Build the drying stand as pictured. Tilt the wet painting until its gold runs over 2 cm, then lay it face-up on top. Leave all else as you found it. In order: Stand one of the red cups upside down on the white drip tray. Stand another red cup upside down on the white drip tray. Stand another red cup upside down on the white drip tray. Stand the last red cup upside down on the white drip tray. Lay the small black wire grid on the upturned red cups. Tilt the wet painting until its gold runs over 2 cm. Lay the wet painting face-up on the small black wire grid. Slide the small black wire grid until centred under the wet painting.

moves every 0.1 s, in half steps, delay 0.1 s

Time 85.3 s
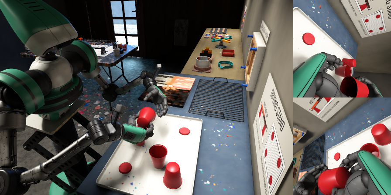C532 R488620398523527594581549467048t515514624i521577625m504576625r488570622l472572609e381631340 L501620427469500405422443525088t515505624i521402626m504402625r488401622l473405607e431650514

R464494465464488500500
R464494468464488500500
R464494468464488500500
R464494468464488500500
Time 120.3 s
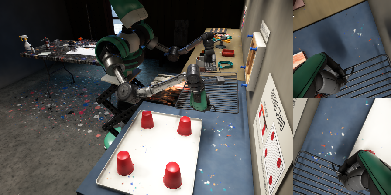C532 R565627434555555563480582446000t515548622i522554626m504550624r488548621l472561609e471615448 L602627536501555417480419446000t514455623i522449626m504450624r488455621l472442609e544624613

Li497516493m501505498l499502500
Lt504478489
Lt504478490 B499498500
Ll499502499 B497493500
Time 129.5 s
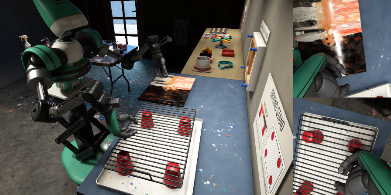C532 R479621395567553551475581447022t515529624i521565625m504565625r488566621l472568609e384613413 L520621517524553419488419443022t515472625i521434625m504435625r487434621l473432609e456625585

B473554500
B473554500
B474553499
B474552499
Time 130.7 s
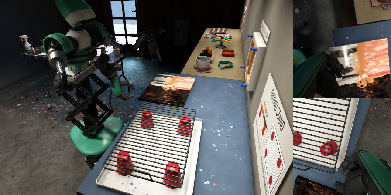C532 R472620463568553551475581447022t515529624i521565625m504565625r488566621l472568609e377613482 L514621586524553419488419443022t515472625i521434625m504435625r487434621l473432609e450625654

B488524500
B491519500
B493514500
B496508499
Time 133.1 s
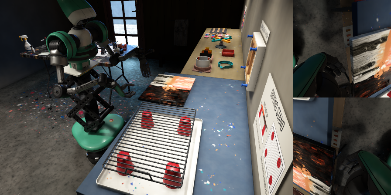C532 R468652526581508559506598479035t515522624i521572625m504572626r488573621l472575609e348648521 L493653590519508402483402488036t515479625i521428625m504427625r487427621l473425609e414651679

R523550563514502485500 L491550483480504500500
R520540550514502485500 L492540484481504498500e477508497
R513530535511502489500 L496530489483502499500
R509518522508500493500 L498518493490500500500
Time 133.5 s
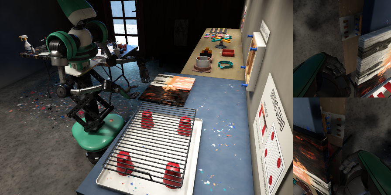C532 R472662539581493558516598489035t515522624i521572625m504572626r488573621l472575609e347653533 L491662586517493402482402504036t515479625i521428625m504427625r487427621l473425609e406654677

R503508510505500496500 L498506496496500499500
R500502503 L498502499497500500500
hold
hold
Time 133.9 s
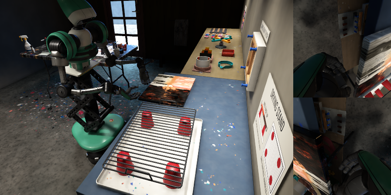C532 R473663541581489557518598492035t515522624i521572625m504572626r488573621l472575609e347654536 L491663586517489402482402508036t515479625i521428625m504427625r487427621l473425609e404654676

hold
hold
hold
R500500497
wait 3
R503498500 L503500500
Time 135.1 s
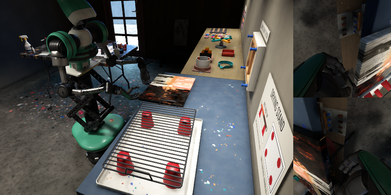C532 R476663539581489557518598492035t515522624i521572625m504572626r488573621l472575609e349654535 L494663584517489402482402508036t515479625i521428625m504427625r487427621l473425609e406654675

R545500481 L547500481
R542500482 L546500482
R534500486t500503500i500497500m500497500r500498500l500497500 L537500485t500495500i500502500m500503500r500502500l500503500
R520500490t500505500i500495500m500495500r500495500l500495500 L522498491t500493500i500504500m500505500r500504500l500505500
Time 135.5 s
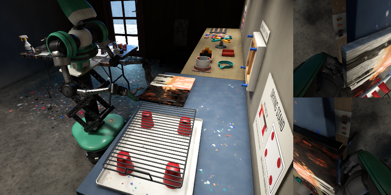C532 R485664536581489557518598492035t515522624i521572625m504572626r488573621l472575609e358653533 L503664580516489402482402508036t515479625i521428625m504428625r487427621l473425609e414652670

R508498496t500505500i500495500m500495500l500495500 L511498496t500493500i500504500m500505500r500504500l500505500
R503498500t500504500i500495500m500494500r500495500l500495500 Lt500494500i500504500m500505500r500504500l500505500
Rt500504500i500495500m500494500r500496500l500495500 Lt500495500i500504500m500505500r500504500l500505500
Rt500504500i500495500m500494500r500496500l500495500 Lt500495500i500504500m500505500r500504500l500505500
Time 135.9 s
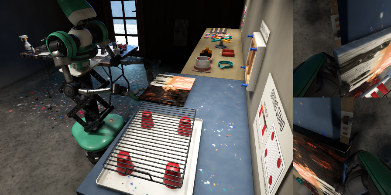C532 R487663535581489557518598492023t515528624i521566625m504565626r488567621l472568609e361652533 L506663579516489402482402508022t515470625i521433625m504434625r487432621l473432609e417651668

Rt500504500i500497500m500494500r500496500l500495500 Lt500495500i500504500m500505500r500504500l500505500
Rt500504500i500500499m500494500r500496500l500495500 Lt500500499i500504500m500505500r500504500l500505500
R500496500500500497500t500504500m500500499r500496500l501495500 L500498500501502498500i500499500m500505500r500504500l500505500
R500492500498500493500t500506498i500495499m500497498r500493500l501495500 L500494500499502494500t500491497i500503499m500501499r500506500
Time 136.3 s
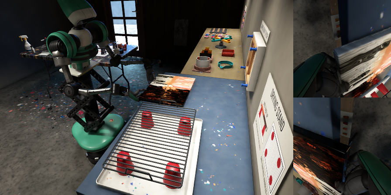C532 R487664535581489557518598492016t515531625i521564625m504560627r488562621l472562609e361652533 L506663579516489402482402508016t515469625i521437626m504439626r487437621l473438609e417651668

R500484500496500489500t502519493i500487497m500493496 L500484500496500489500t502476492i499510497m500503498
R500470500492500481500t503529487i499480494m500488495l500498500e487502500 L500470500490500480500t504465485i499517494m501507496
R500454500488500473500t503531485i499478492m501487495e484502501 L500456500488500473500t504465483i499520492m501510495
R497438500487500467500t502531485r500499500l500499500e485502503 L499442502486500469500t502467484
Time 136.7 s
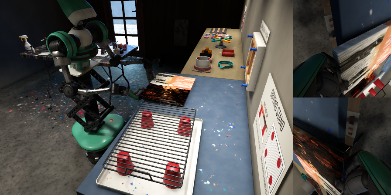C532 R487659535580484558529595488012t517534624i521563625m503559625r488556621l473557609e359652533 L506659579514483402471405512011t518464624i521435625m504440625r487443621l473441609e416652668

R494428501487500465500m501491496 L496430502486500466500i500522492
R489422504487500465500t498533484 L489424504484500465500t498467484m500508497
R482420507487500465500t497533484 L483422509484500465500m500507497
R474422511487500465500 L476422512484500465500
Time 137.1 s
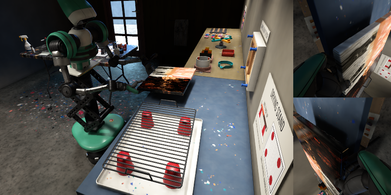C532 R486644536575471560550584478012t519534624i521563625m504558625r488555621l473557609e356653534 L504644580509471405450416521011t520464624i521435625m504441624r487443621l473441609e413653669

R470422513487500465500 L470420513484500465500
R466422514487498465500 L467422513484500465500t496467483
R466422514487498465500t497532484 L466424514484500465500
R469426514488500463500 L470426513483502467500
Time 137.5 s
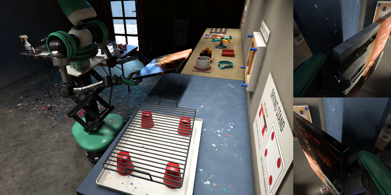C532 R479627538566461564568567471012t519534624i521563625m504558625r488555621l473557609e351654536 L498627583501460408431433528011t520464624i521435625m504441624r487443621l473441609e407654671

R473434512487500465500 L474432511484502468500
R480446510487498470500t496532484 L480444507487500470500t496468484
R487460507493498477500 L486460505490500477500
R492476504497498485500 L490476503493502487500
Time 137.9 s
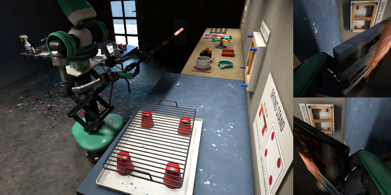C532 R474614540557453568581547465011t517535624i521563625m504559625r488555621l473557609e348655537 L492614585491453412418453533011t518464624i522435625m504440624r487443621l473441609e404655671

R498486503 L494488501
R499492502498500496500 L498494499497500498500
hold
Rt498530485m501489495 L498498499t497469484m501509496
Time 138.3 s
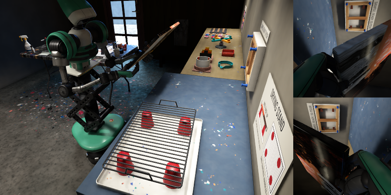C532 R473611541554452569583543465011t516535623i521563626m504559625r488555621l473557609e349655538 L492612585489451413417457535011t517463624i522435625m504440625r487443621l473441609e404655670

hold
hold
R500498503
B500498500
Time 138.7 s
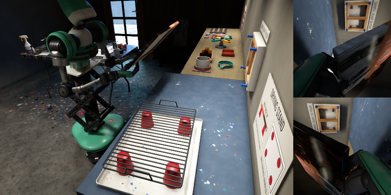C532 R473611541554452569583543465011t516535623i521563626m504559625r488555621l473557609e349655538 L492612585489451413417457535011t517463624i522435625m504440625r487443621l473441609e404655670

B501493500
B503487500
B505479501
B506472501
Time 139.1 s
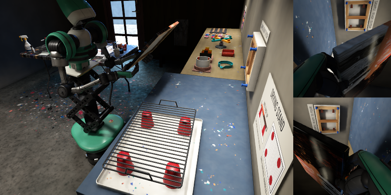C532 R472611537554452569583543465011t516535623i521563626m505559625r488555621l473557609e348655535 L491612582489451414417457535011t517463624i522435625m504439625r487443621l473441609e403655667

Lt496470485 B507465501
B508459501
B509454502
B511449502
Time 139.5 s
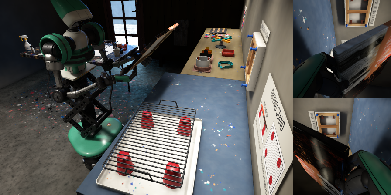C532 R470611522554452569583543465011t516535623i521563626m505559625r488555621l473557609e346655521 L488612566489451413417457535011t517463624i522435625m504439625r487443621l473441609e401655653

B512444502
B512439502
Rt497530485 B513436502
B514433502
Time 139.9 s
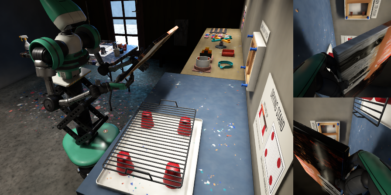C532 R466611497554452569583543465011t516535623i521563626m505559625r488555621l473557609e342655496 L484612542490451413417456534011t517463624i522435625m504439625r487443621l473441609e396655629

B514431503
B514430503
R499498502 B515429503
B515429502
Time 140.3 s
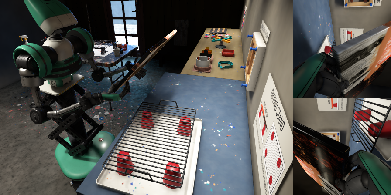C532 R461611468553452570584543466011t516535623i521563626m505559625r488555621l473557609e338655467 L479612513491451413416457534011t517463624i522435625m504439625r487443621l473441609e391655600

B514430502
Lt496470485i498523491 B513432502
B513434503
B513437502
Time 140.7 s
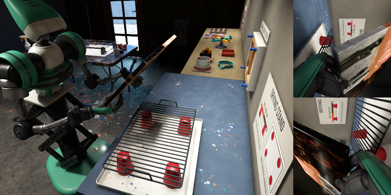C532 R457611438552452570584543467011t516535623i521563625m505559625r488555621l473557609e333655436 L475612483491451413416457533011t516463624i521435625m504439625r487443621l473441609e385655570

B513441502
B512445502
B510450502
B509455501
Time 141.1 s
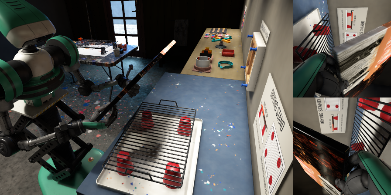C532 R454612413552452570584543467011t516535623i521563625m505559625r488555621l473557609e330655410 L471612458492451413416456532011t516463624i521435625m504439625r487443621l473441609e381655544

B508461501
B506468501
B505475501
B504481501
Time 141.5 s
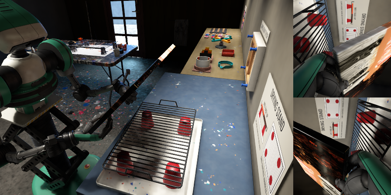C532 R451612397552451570584543468011t516535623i521563625m505559625r488555621l473557609e328655392 L469612443492451413416457532011t516463624i521435625m504439625r487443621l473441609e378655526

B503488501
hold
hold
hold
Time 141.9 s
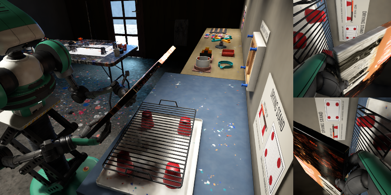C532 R451612393552451571584543468011t516535623i521563625m505559625r488555621l473557609e327655386 L468612439492451413416457532011t516463624i521435625m504439625r487443621l473441609e377655521

hold
hold
Lt496471486
hold
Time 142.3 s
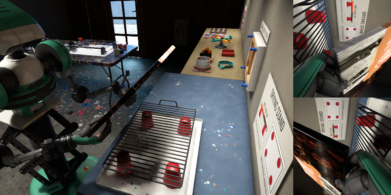C532 R451611394552452571584543468011t516535623i521563625m505559625r488555621l473557609e327655387 L468612439492451413416457532011t516463624i521435625m504439625r487443621l473441609e377655521

hold
R499498502500500500500 L499498502500500500500
hold
Rt497530486i499478491m500490496
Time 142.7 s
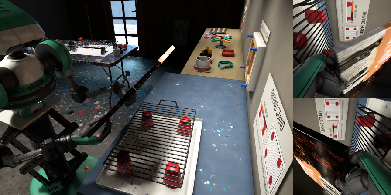C532 R451612394552452571584544468011t516535623i521563626m505559625r488555621l473557609e327655387 L468612440492451413416456532011t515463624i521435625m504439625r487443621l473441609e378655521

hold
hold
hold
hold
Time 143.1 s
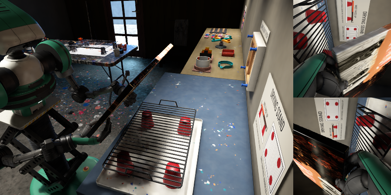C532 R451612394552452571584544468011t515535623i523563625m504560626r488555621l473557609e327655386 L468612440492451413416456532011t514463624i521436625m504439625r487443621l473441609e378655521

hold
hold
Lt499471487m500511496
hold
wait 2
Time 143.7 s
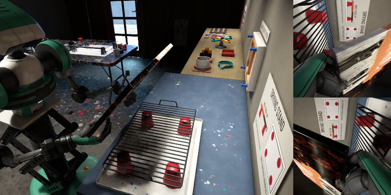C532 R451612394552452571584544468011t515535623i523563626m505560626r488555621l473557609e327655386 L468612440492451413416456532011t514463624i521436625m504439625r487443621l473441609e378655521

hold
hold
hold
hold
hold
hold
hold
hold
Rt499530486i497478491m501489495
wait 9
R499498502500500500500 L498498499500500500500
R499500502502500504500t500530486i497477490 L497500500502500504500
R499506504504500511500 L496508502504498511500t500471486i499523490
R501514506505500516500 L496516505507498518500
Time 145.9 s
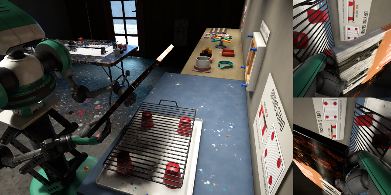C532 R451612394553452570583547469011t516535624i524562625m505559626r488555621l473557609e327655386 L468612440494452412417453532011t514463624i521436625m504439625r487443621l473441609e378655522

R500522507507498523500 L495522506507498523500
R498528509509498524500 L497526508509498524500
R498532509509498524500i495477490m500491496 L496530509511498526500
R500534510509498524500 L496532509509498527500
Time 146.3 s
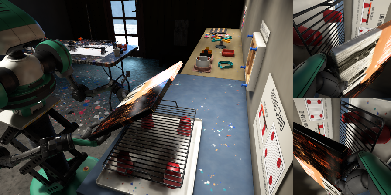C532 R451618395560458568573563473011t517534624i525562625m505558625r488555621l473557609e325654385 L468618441503457410427437527011t514464624i518436625m503439625r487443621l473441609e376655525

R501532508509500524500 L494534508509498527500
R500532507508500526500 L495532506509498524500
R499532504508498526500 L496532505509498524500
R500530503509498524500 L498530503509498524500
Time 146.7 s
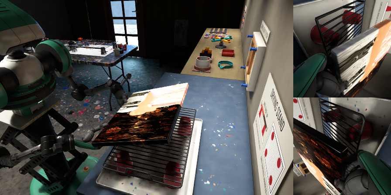C532 R452626396568467566558578479012t518534624i523563625m505558625r488555621l473557609e325654385 L468626443513466407441422521011t516464624i518436625m503440625r487443621l473441609e375654527

R500526503509498522500 L497522500509498524500
R499518502507498518500 L497516500507498520500
R500510500504498511500 L497508500505500514500
R500504500501498506500t496532485m500493497 L497502500502500507500t497470486i502524490m501509496
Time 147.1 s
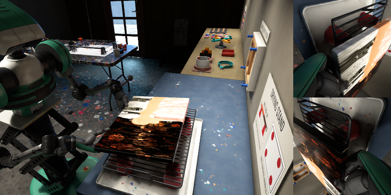C532 R452632397572475564545588485012t518533624i523563625m505558625r488555621l473557609e327654383 L467632443519474405456411515011t516464624i518436625m503440625r487443621l473441609e376654528

hold
hold
hold
hold
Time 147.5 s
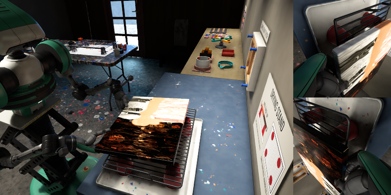C532 R452632397572476565543589485012t518534624i523563625m504558625r488555621l473557609e328653383 L467632443520476405458410514011t516464624i519436625m504440625r487443621l473441609e376654528

L500498500
R499496502
R498496503 L500498500500500497500
hold
R499498502
Lt496470486
L498498499
R500500500 L498500499
